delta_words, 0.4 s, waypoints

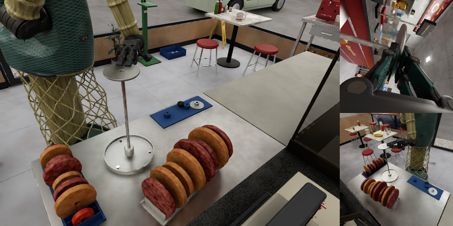R -142 338 706, -3 1 -100, 1 -100 -1, 6. Camera 744, 3 60 80, 100 -5 0

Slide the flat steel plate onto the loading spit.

R down 8 tipaway 0 close 6
